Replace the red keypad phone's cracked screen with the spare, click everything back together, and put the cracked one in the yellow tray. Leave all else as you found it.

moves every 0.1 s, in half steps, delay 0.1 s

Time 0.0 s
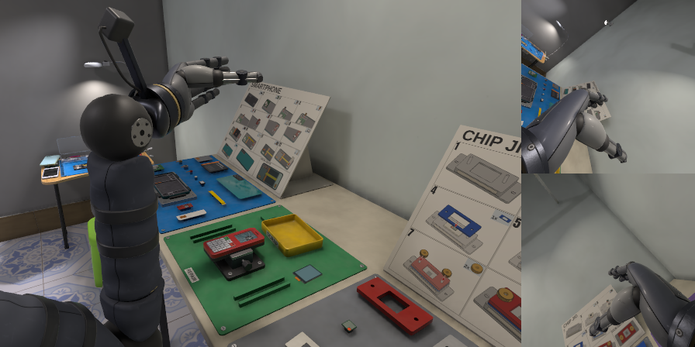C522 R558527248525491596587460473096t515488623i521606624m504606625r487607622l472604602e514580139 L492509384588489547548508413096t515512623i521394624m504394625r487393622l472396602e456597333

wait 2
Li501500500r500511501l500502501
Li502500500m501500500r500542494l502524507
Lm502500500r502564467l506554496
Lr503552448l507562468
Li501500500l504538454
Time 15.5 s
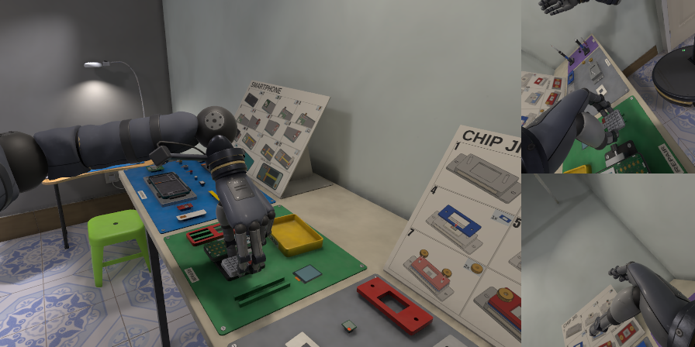C522 R558527248525491596587460473096t515488623i521606624m504606625r487607622l472604602e514581139 L494583361500600500449500586032t515476624i524430625m506430625r490459557l479459552e408543368

L504542493r500498499
L500528500
L499516502
hold
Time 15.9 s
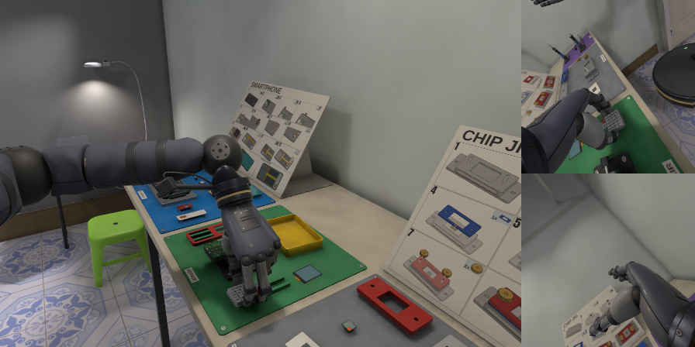C522 R558527248525491596587460473096t515488623i521606624m504606625r487607622l472604602e514581139 L495592357501600500449501586032t515476624i524430625m506430625r490457556l478459551e409547368

hold
Lt500492498i500504499m500504499
Lt500497500i500501500m500501500
Lt500501500i500499500m500499500
Lt500502500i500498500m500498500
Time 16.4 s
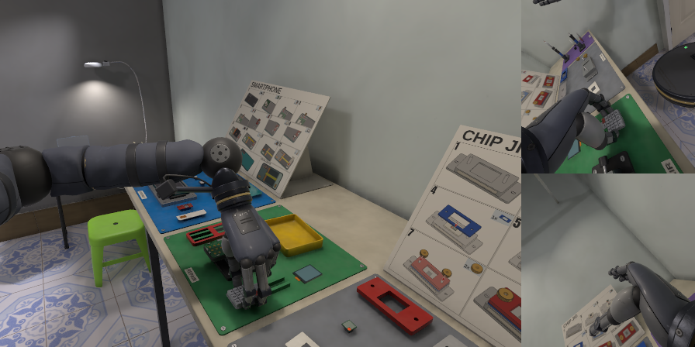C522 R558527248525491596587460473096t515488623i521606624m504606625r487607622l472604602e514581139 L495593358501600500449501586032t515477624i524430625m506430625r490457556l478459551e409547368

Lt500503500i500496500m500497500
Lt500504500i500496500m500496500
Lt500507500i500494500m500493500r500502504l500500503
Li500495500r500501503l500501503
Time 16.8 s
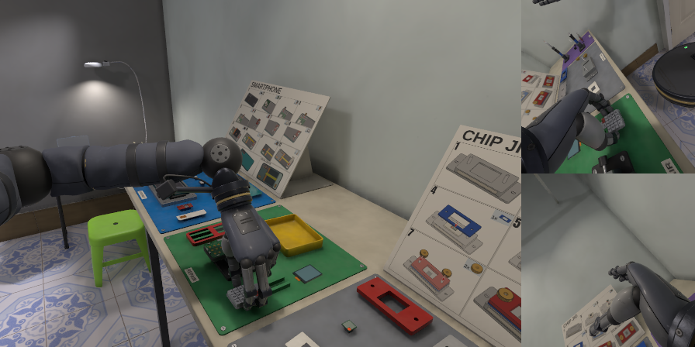C522 R558527248525491596587460473096t515488623i521606624m504606625r487607622l472604602e514581139 L495593358501600500449501586041t515481624i524425625m506425625r490457556l478459551e409547368

Lr500502507l501502506
Lr500501504
Lr500500504l500500503
L500492500r500500502l500500502
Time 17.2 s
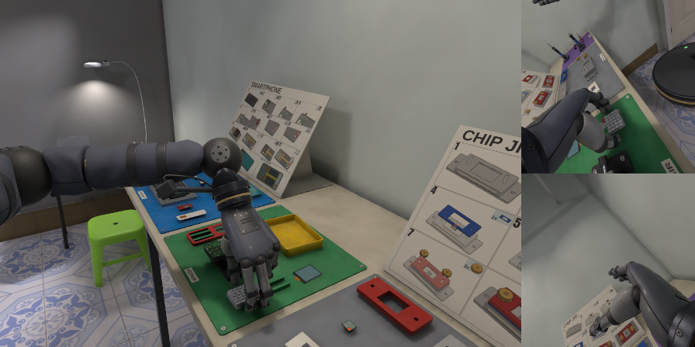C522 R558527248525491596587460473096t515488623i521606624m504606625r487607622l472604602e514581139 L495593358501600500449501586050t515486624i524421625m506421625r490459562l479461557e409547368

L500482500r500500502l500500502
L499464502r500500502
L499450510r500500502
L504452537r500501501
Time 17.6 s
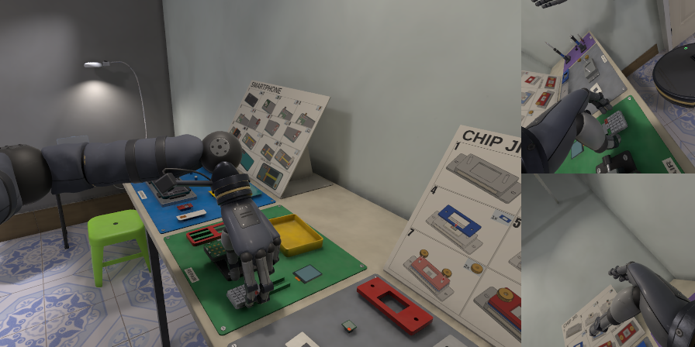C522 R558527248525491596587460473096t515488623i521606624m504606625r487607622l472604602e514581139 L495589358501600500449501586050t515486624i524421625m506421625r490459565l478461559e409546368

L506464564r500501501
L507482581
L508496588
L506500587
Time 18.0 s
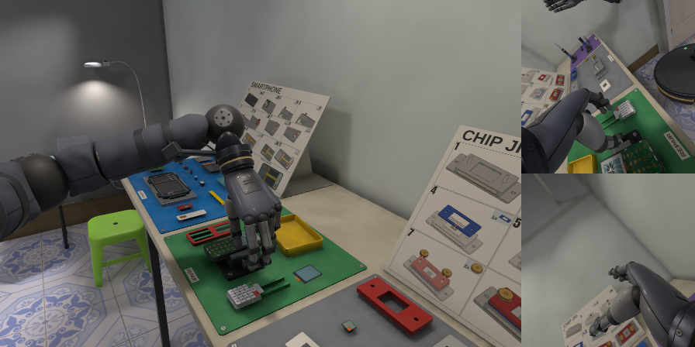C522 R558527248525491596587460473096t515488623i521606624m504606625r487607622l472604602e514581139 L496581370501600499449501586050t515486624i524421625m506421625r490460566l478461559e415551368

L505500583
L505500562
L503502538
L501502519
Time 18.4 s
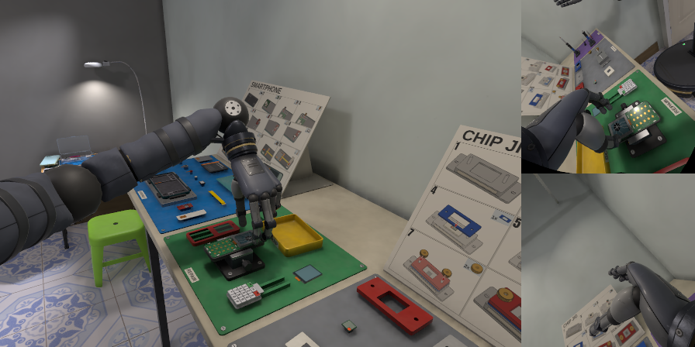C522 R558527248525491596587460473096t515488623i521606624m504606625r487607622l472604602e514580139 L498581388501600499449501586050t515486624i524421625m506421625r490460566l478461559e428555368

hold
hold
hold
Lt500501500i500498500m500501500
Lt500506501i498492501m499511495
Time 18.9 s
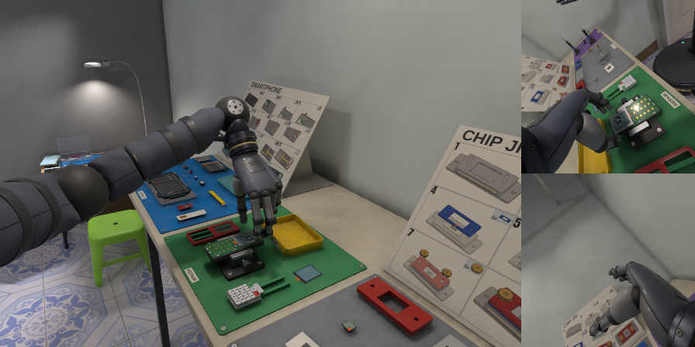C522 R558527248525491596587460473096t515488623i521606624m504606625r487607622l472604602e514581139 L498581390501600500449501586050t515486624i524421625m506421625r490460566l478461559e429555368

L500498500t500515501i495483501m499526480
Lt500522499i494478499m500532462
Lt500520498i494482497m501523458
Lm501510470
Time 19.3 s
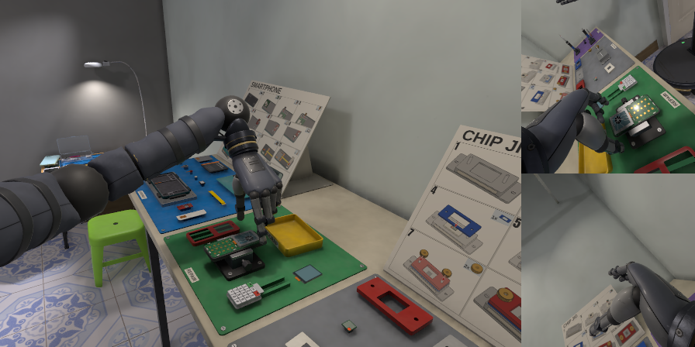C522 R558527248525491596587460473096t515488623i521606624m504606625r487607622l472604602e514581139 L498581390501600500449501586063t515503625i519400626m505452596r490460566l478461559e429555368

Lm501501488
Li499498499m500501495
hold
L501504498t500489501i499507501
L502512499499500502500t500484501i499512501
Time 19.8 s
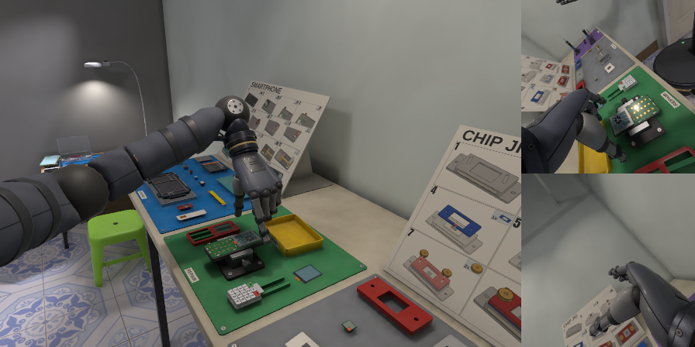C522 R558527248525491596587460473096t515488623i521606624m504606625r487607622l472604602e514581139 L498581390501600500449501586070t515512623i516397625m506457575r490460566l478461559e429555368

L502516499t500486499i500510500
L502520501t500490494
L500516500502500501500t500489486i500506490
L498508499t501489484i501511483
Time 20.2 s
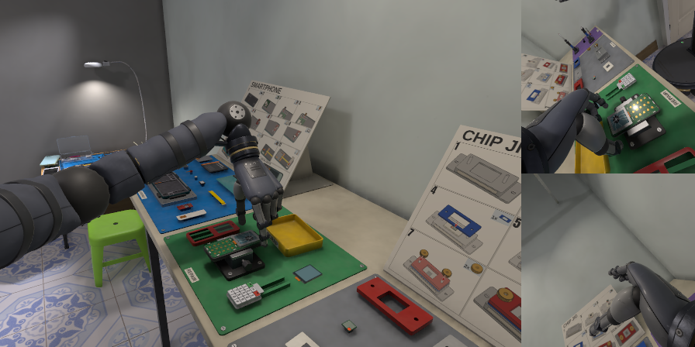C522 R558527248525491596587460473096t515488623i521606624m504606625r487607622l472604602e514581139 L498584390500600499449500586047t515495623i515410626m506457574r490460566l478461559e429556368

Lt500495491i501510484
Lt500497495i500503493
Lt499499499i499499501
L500504500t500499498i500501498
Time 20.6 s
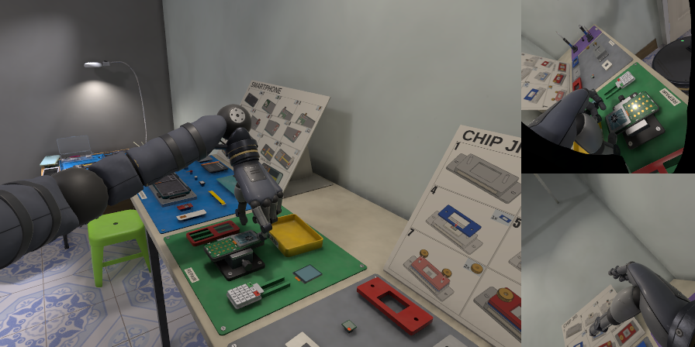C522 R558527248525491596587460473096t515488623i521606624m504606625r487607622l472604602e514581139 L498585390500600500449500586031t516485608i516421610m506457574r490460566l478461559e429556367

L500512500t500499501i501503498
L501516498498498499500t500497501i501505498m500500498r500500498l501500498
L502518499t500499500i500499500m500499500r499500500l501500500
L502514501t501501498i500499499r500500501
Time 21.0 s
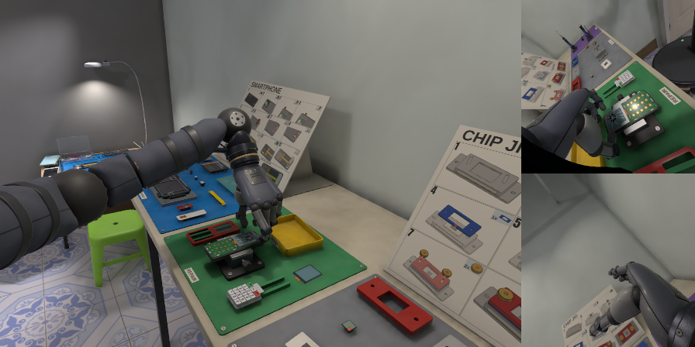C522 R558527248525491596587460473096t515488623i521606624m504606625r487607622l472604602e514581139 L498588389500600499448500585027t515483609i516424608m506457573r490460565l479461558e428557367

L500506500m500500501r500500501
Lt500501499l500500501
hold
hold
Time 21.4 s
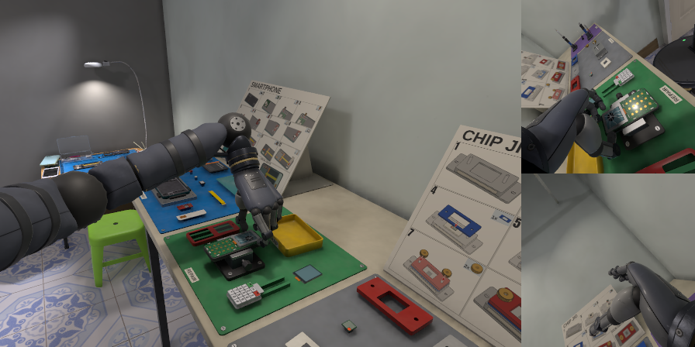C522 R558527248525491596587460473096t515488623i521606624m504606625r487607622l472604602e514581139 L498589389500600499448500585029t516484607i516423607m506457574r490460566l479461560e428557367

Lt500495499i500505500
hold
Lt501495500
Lt501497500i501505500
Lt500502500
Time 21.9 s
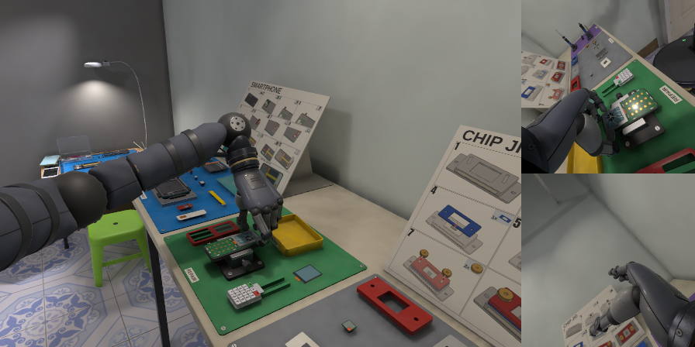C522 R558527248525491596587460473096t515488623i521606624m504606625r487607622l472604602e514581139 L498589390500600499448500585023t516480606i517427607m506457574r490460566l479461560e428557367

Li500505500
Lt500497499i500503499m500500499r500500499l500500499
Lm500500498r500500498l500500498
Li501503499m500500497r500500497
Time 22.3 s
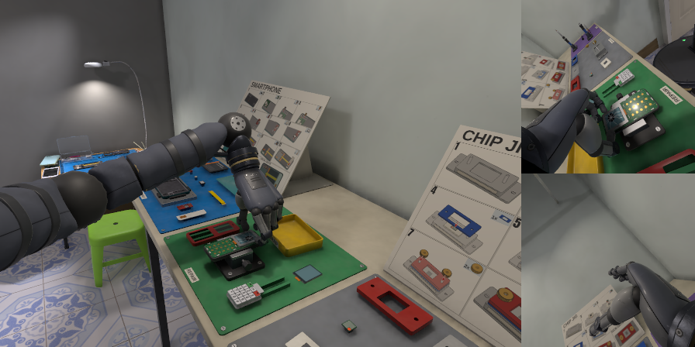C522 R558527248525491596587460473096t515488623i521606624m504606625r487607622l472604602e514581139 L498589389500600499448500585022t516480606i517430608m506457574r490460566l479461559e428557367

Lt501496499i501505498l500500498
Li501506498m500500498r500499498
L501500498t501496499i501507498m500500498r500499498l500500498
Lt500495499
L501498498
Lt500493498i501508497m500500498r500500499l501499499
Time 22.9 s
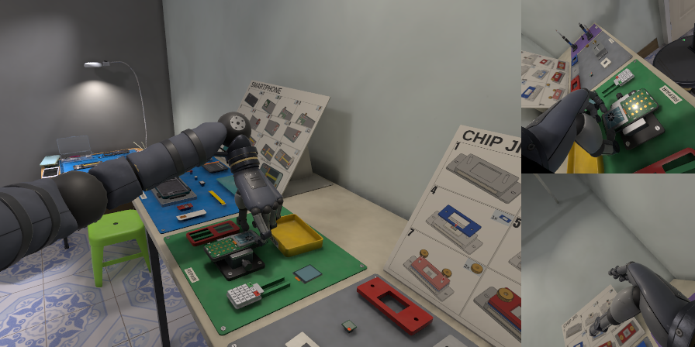C522 R558527248525491596587460473096t515488623i521606624m504606625r487607622l472604602e514581139 L498589390500600499448500585022t516479607i517429608m506457570r490459562l478461556e428557367

L500496500
L500494500t500492497i501509496r500499498
L500492500t501490497i502512496l500500499
L500490500
L500488500t501488496i502513495m500499499l500500499
L501492498
